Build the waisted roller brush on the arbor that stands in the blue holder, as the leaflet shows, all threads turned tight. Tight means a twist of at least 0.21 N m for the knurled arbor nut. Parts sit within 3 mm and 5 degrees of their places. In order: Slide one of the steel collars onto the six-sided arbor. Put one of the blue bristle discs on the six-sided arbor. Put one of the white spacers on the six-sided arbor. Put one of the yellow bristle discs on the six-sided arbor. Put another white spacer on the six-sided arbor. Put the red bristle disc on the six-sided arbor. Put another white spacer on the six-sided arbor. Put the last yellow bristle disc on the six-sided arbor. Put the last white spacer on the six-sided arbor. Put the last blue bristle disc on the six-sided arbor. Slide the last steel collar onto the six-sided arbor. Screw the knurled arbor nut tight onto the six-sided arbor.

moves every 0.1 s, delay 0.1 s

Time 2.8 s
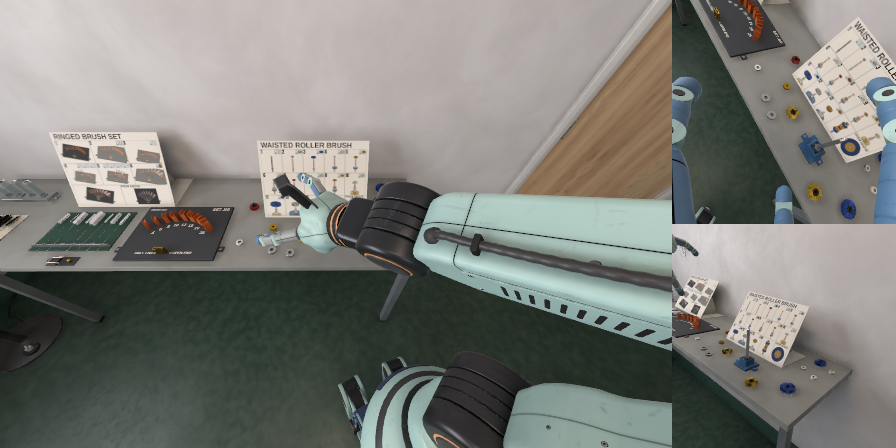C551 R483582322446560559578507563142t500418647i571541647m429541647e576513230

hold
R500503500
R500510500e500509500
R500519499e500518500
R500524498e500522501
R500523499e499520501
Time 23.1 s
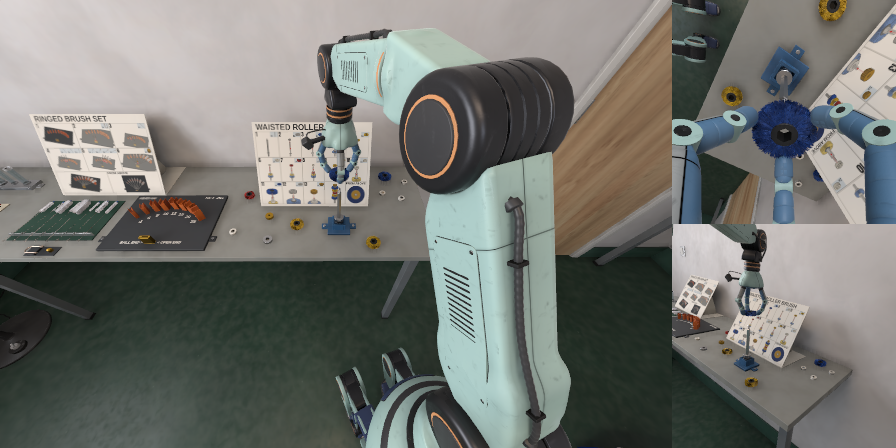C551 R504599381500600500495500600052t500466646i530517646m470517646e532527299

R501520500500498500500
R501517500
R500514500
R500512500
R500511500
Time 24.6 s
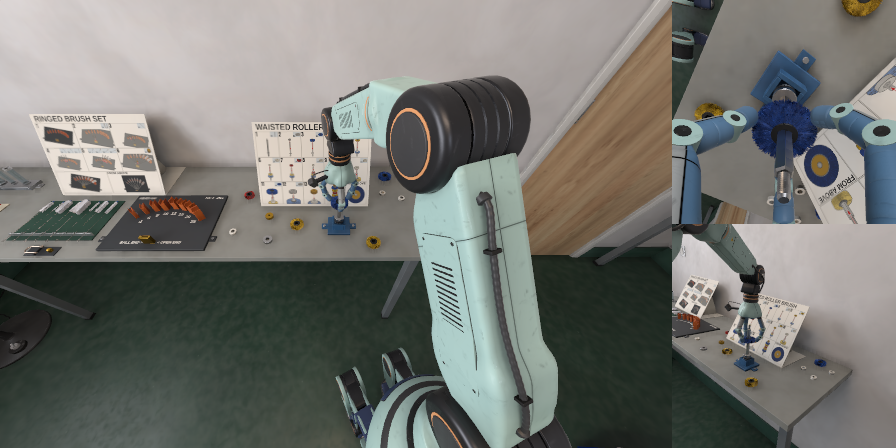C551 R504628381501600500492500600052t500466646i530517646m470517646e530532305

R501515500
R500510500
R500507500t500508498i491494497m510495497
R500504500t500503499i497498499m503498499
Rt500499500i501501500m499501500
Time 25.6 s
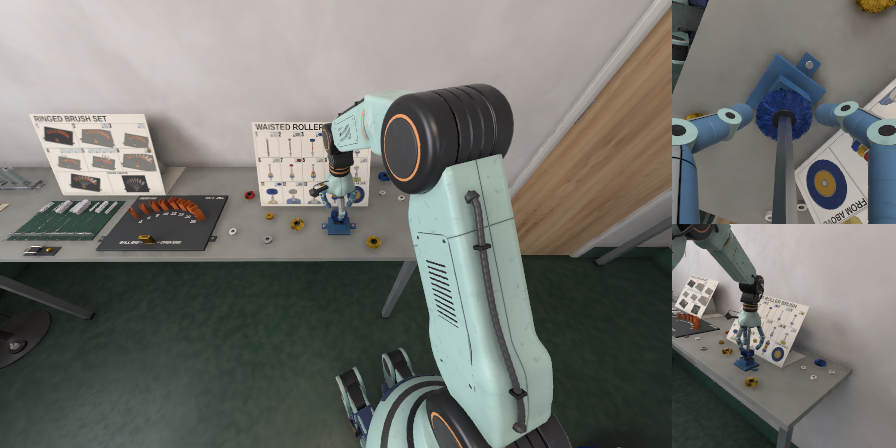C551 R504635381500600500492500600062t500461646i534519646m466519646e529534307

hold
hold
R500490500
R500478500
R500467500
R500460500t500505500i496498500m505497500
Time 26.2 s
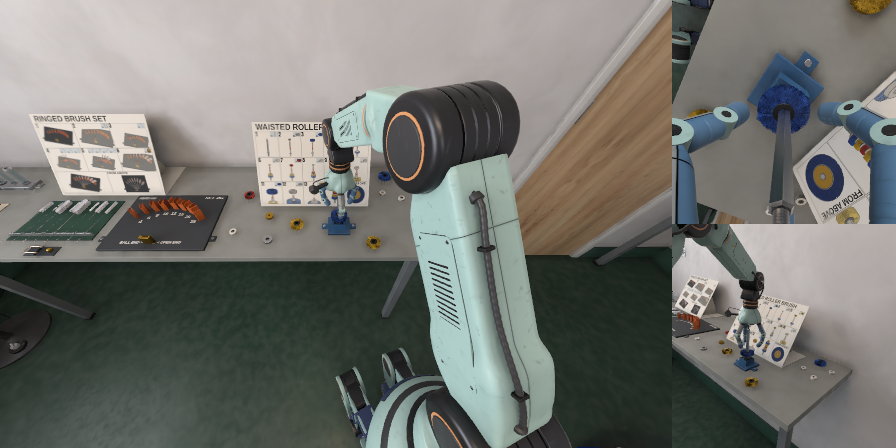C551 R504631380500600500492500600066t500459646i535520646m464521646e530532306

R500454501t500511500i490495500m510494500
R502450502500500500500t500511500i490494500m510494500
R510450505502500501500t500501500i499499500m502499500
R519456510505501502500t500505499i494496499m507496498
R531468516509501502500t500501500i499500500m501500500
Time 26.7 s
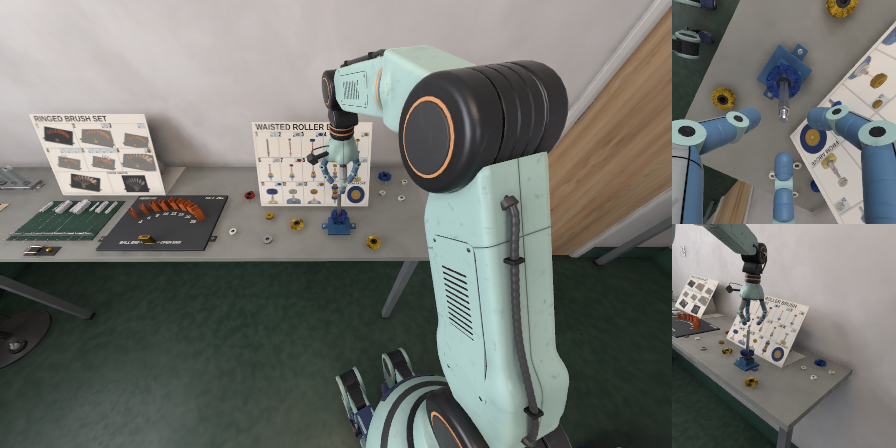C551 R506606382500600502492498600046t500469646i527516646m473515646e533527300

R541483521512502502500t500506499i493496499m507496499
R544499522514502502500t500502501i499499501m501500501
R545510523516502502500t500502499i497498499m503498499
R544519523515502501500t500499501i501501501m499501501
R543524522512502499500t500500501
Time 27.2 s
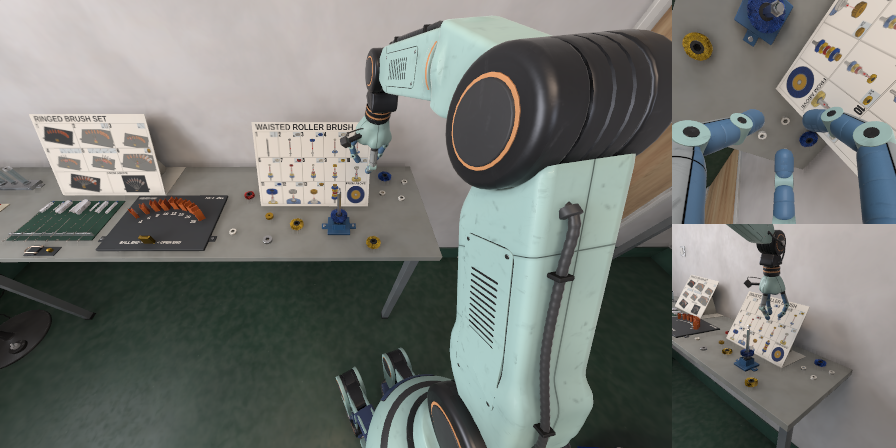C551 R527599393496597524495476597038t500472646i523513646m477513646e541521293

R540527522507502498500t500500501
R540530522502502498500
R538531522496502498500
R537532521491502498500
R535535521487502498500
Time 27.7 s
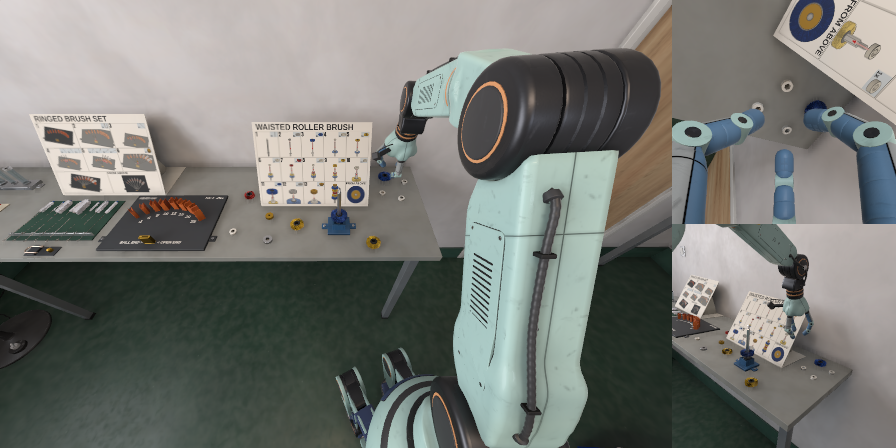C551 R550613405499595532498468595039t500472647i524514647m476514647e547527303

R533538520485502499500
R529542517485502500500
R524544514487502500500
R516543510490501500500
R510538506494501500500
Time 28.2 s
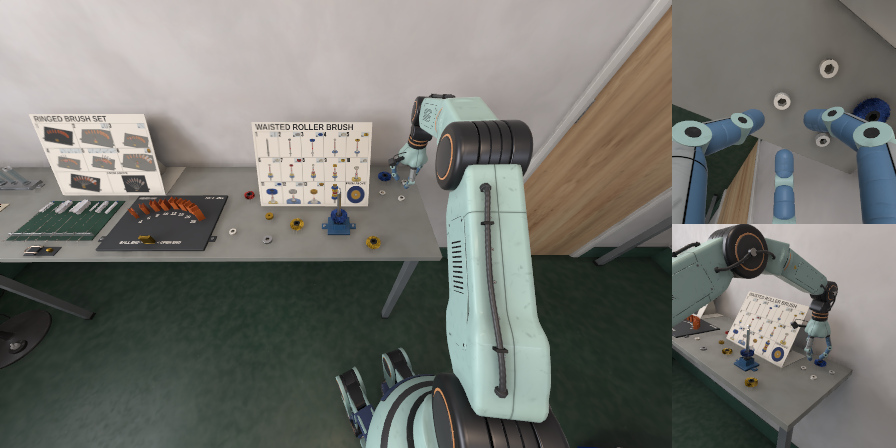C551 R567634414500600506501494600039t500472647i524514647m476514647e556553326

R505530503
R501521501
R499512500500500500500
hold
R500500500
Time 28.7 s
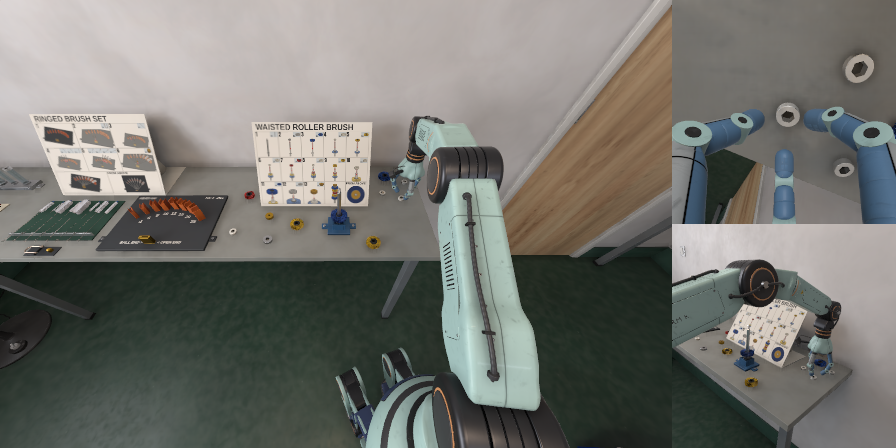C551 R569649415500600500502500600039t500472647i524514647m476514647e558565332

hold
R500500500
R499504501
R499509501
R499512501
R499512500
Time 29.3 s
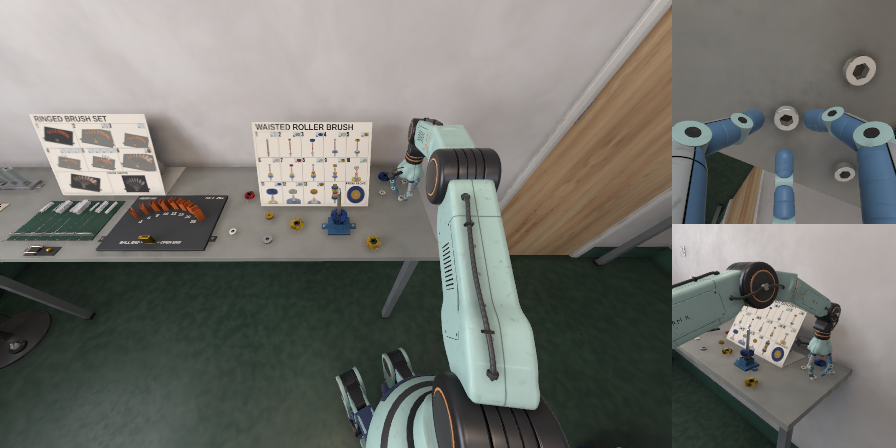C551 R569651415500600500502500600039t500472647i524514647m476514647e558566332

R500510500
R500507500
hold
R500501500
Rt500507500i495497500m505497500
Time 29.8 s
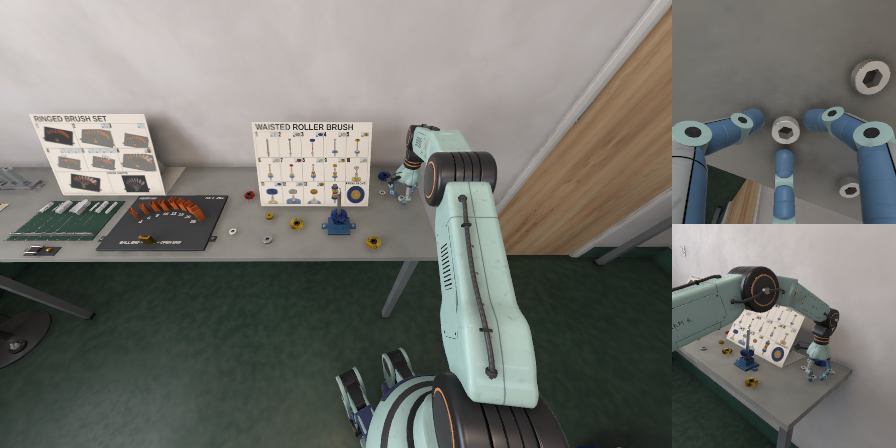C551 R569655415500600500502500600039t500472647i524514647m476514647e558568333

Rt500513500i490494500m510494500
Ri490494500m510494500
Rt500503499i496498499m504498499
Rt500505497i493496496m507495496
Rt500507496i491495495m509495495
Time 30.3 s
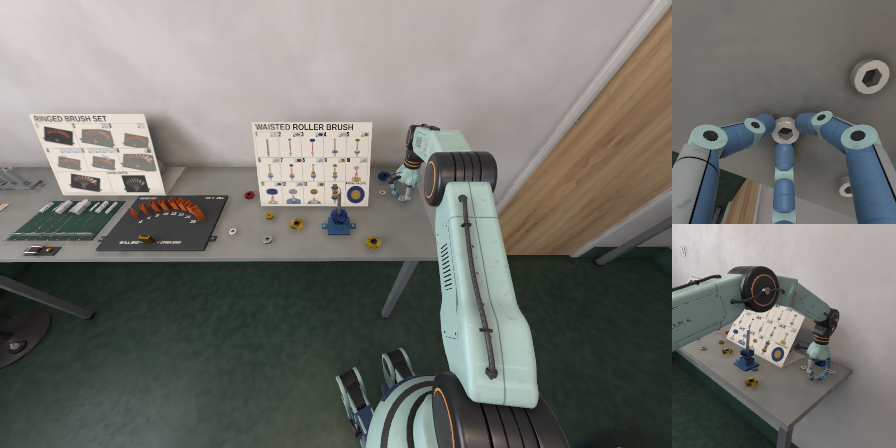C551 R569655416500600500502500600022t500482647i517510647m483510647e558568333

Ri492495496m508495496
Rt500506498
hold
hold
R500490500
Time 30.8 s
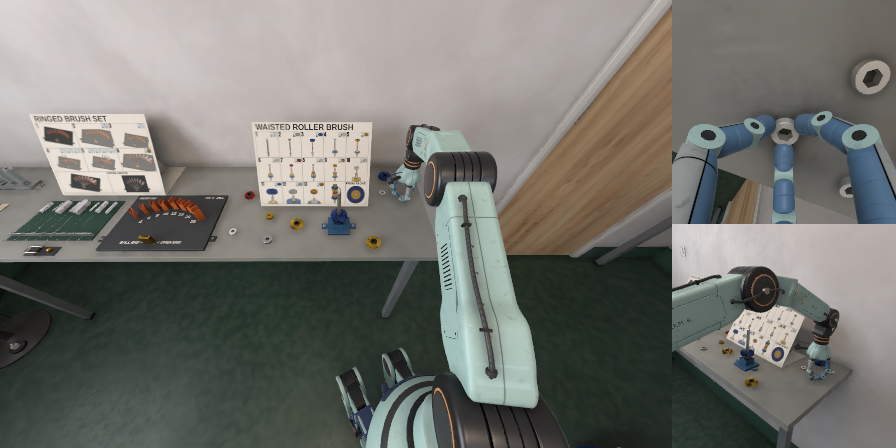C551 R569655415500600500502500600020t500483646i516509646m484509646e558568333

R500479500
R498469499501501500500
R496463498503502500500
R492457495507502500500
R488454492511503499500
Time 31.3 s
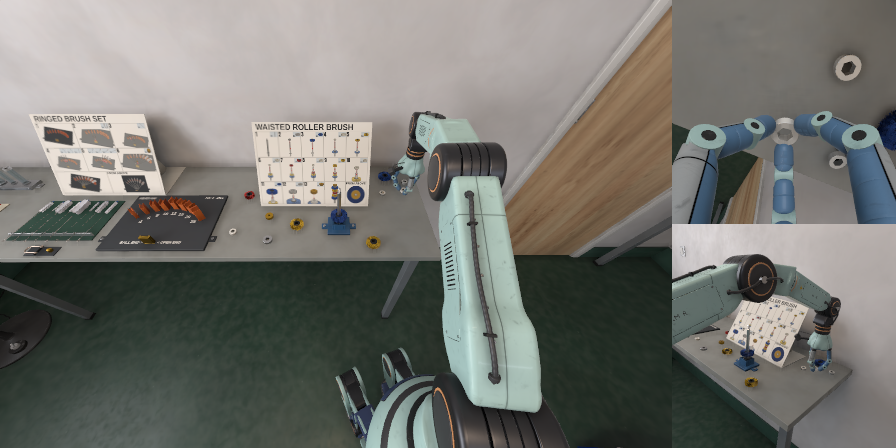C551 R568643415500600502504498600020t500483646i516509646m484509646e557561330

R482454488514503500500
R477455486515503501500
R472461483513504502500
R468464481511504502500
R465468480507504503500
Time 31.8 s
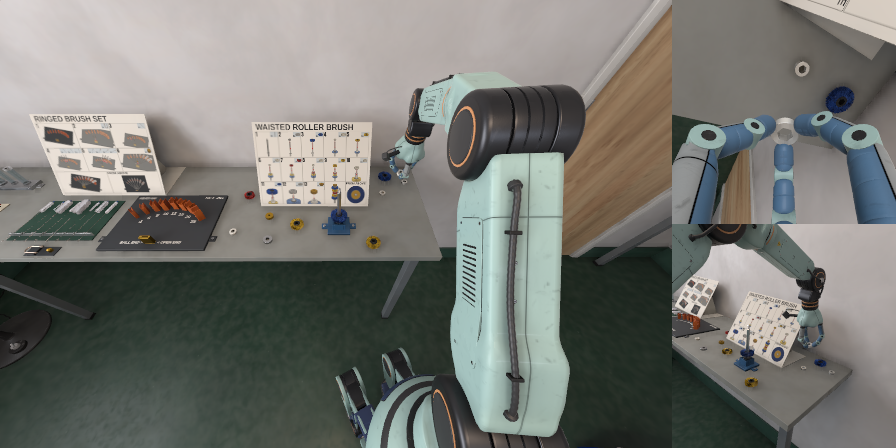C551 R557619409500596527510473596020t500483646i516509646m484509646e550533310

R462472479502504504500
R460479479496504503500
R458483478491504503500
R456486478487504502500
R456489478484503500500
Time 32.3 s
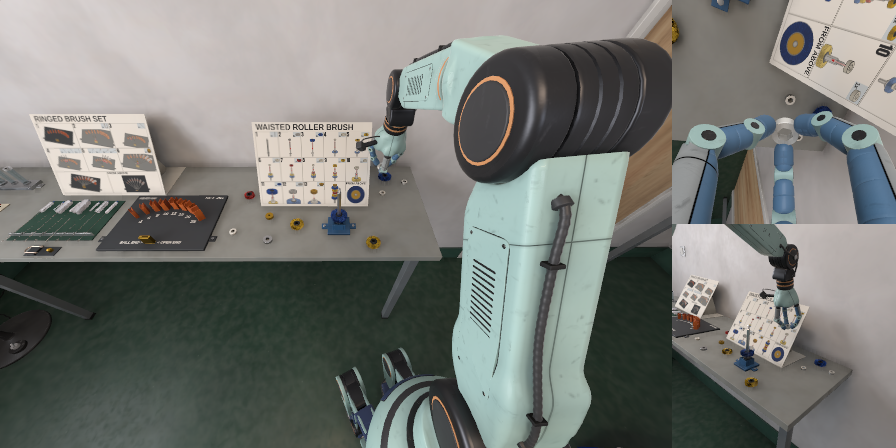C551 R536605398498596528519473594020t500483646i516509646m484509646e543523297

R456494478484503499500
R457497478486503499500
R461499480489502499500
R467500482493502499500
R475501487
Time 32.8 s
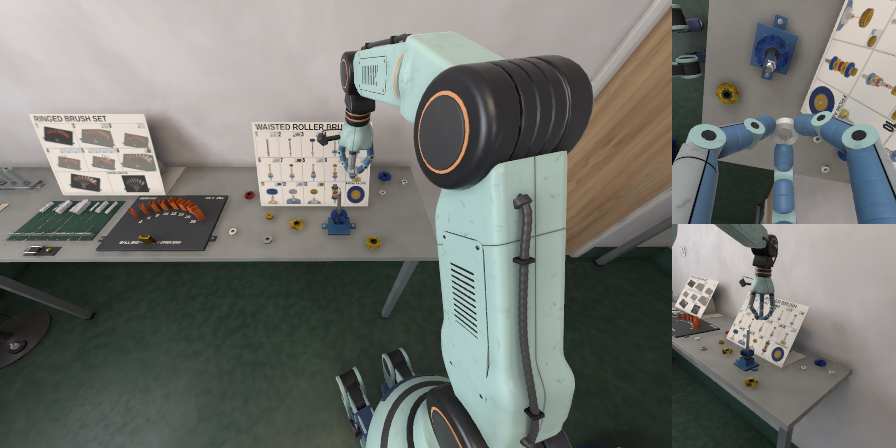C551 R512601385500600503524497597020t500483646i516509646m484509646e535527300

R482501490498500500500
R491500494
R497500498
hold
hold
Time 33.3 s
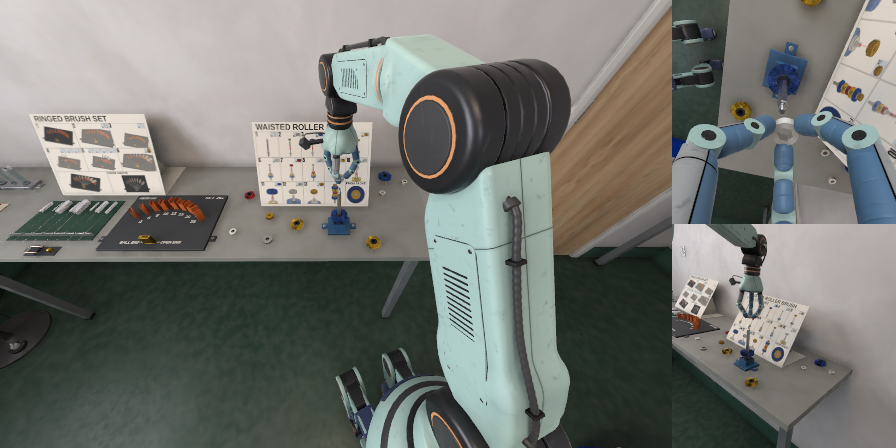C551 R504602381500600500525500597020t500483646i516509646m484509646e532527300

R500508500500501500500
R500515498500502500500
R500517498500502500500
R500515499
R500514500t500506497i494495497m508496497
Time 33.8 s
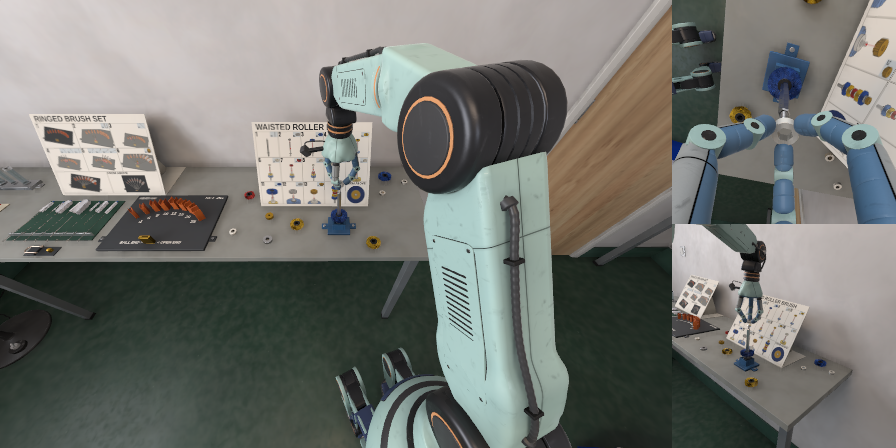C551 R504608380500600500527500596020t500483646i516509646m484509646e532527300

R500513500
R500513500
R500513500
R500514500
R500514500
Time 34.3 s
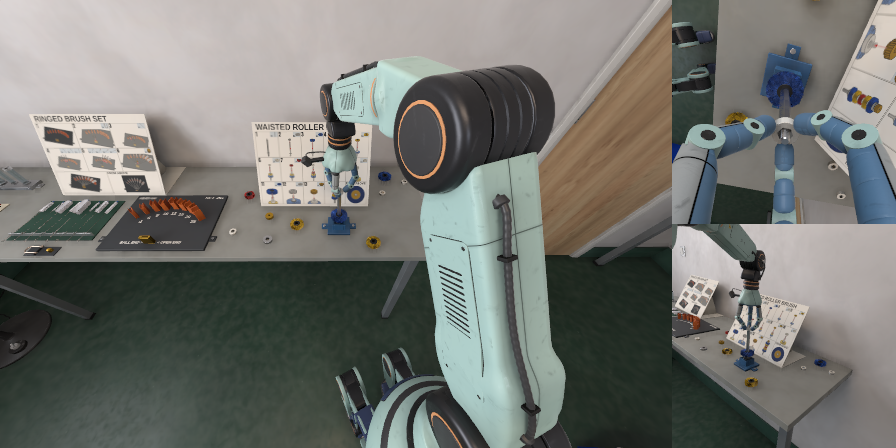C551 R504615380500600500527500596020t500483646i517509646m485509646e531528301

R500519499
R500523500
R500525500i492497497
R500526500
R500523500
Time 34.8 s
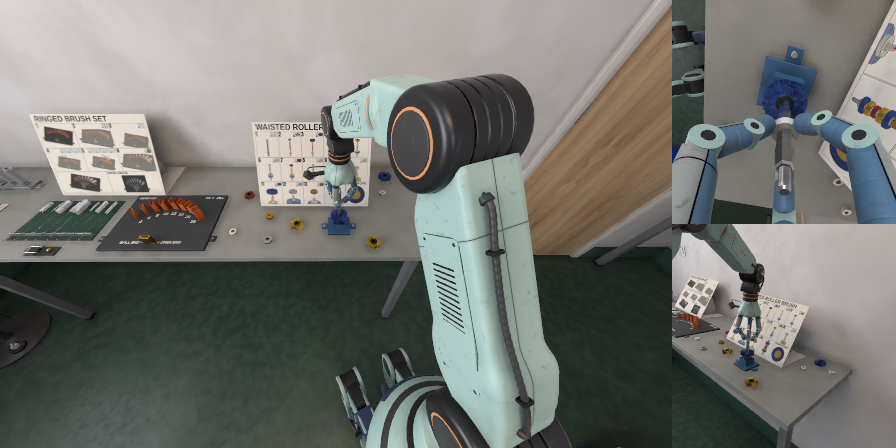C551 R504627380500600500527500596020t500483646i516509646m485509646e530531304

R500519500
R500513500
R500508500t500504498i495497498m505496497
R500504500t500501499i498499499m502499499
Rt500499500i501501500m499501500
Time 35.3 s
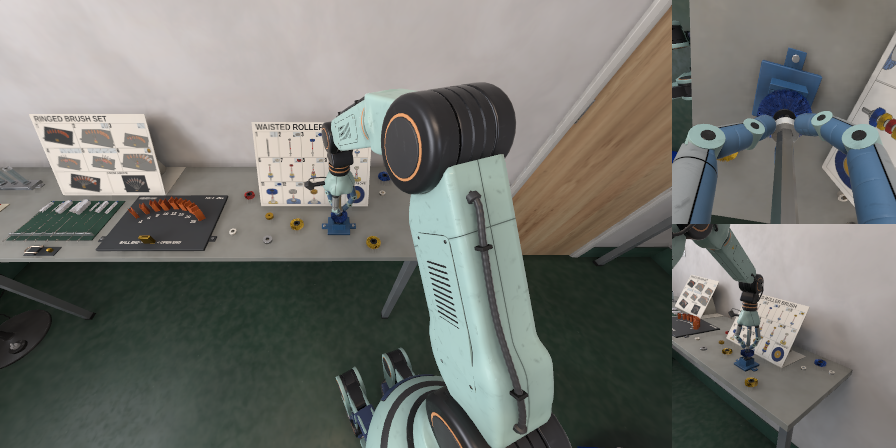C551 R504635380500600500527500596020t500483646i516509646m484509646e529533307

Rt500497500i503502500m497502500
Rt500495500i504503500m496503500
Rt500494500i505503500m495503500
Ri503501500m497502500
hold
